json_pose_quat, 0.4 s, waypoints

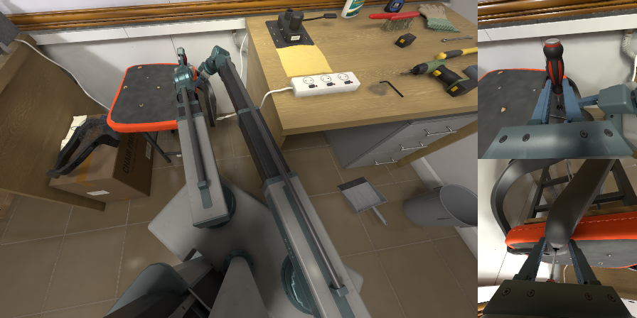R 507 692 592, -21 64 -74, -94 -35 -4, 47. L 494 727 685, 61 71 -35, 75 -66 0, 20. Camera 12 39 1211, 36 27 -89, 59 -81 0
{"right": {"position": [0.507, 0.692, 0.592], "rotation": [0.220, -0.771, 0.527, 0.283], "gripper": 0.047}, "left": {"position": [0.494, 0.727, 0.685], "rotation": [0.236, -0.748, -0.340, -0.518], "gripper": 0.020}}

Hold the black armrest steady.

{"right": {"position": [0.509, 0.692, 0.592], "rotation": [0.222, -0.765, 0.534, 0.283], "gripper": 0.038}, "left": {"position": [0.495, 0.727, 0.684], "rotation": [0.233, -0.751, -0.340, -0.516], "gripper": 0.000}}
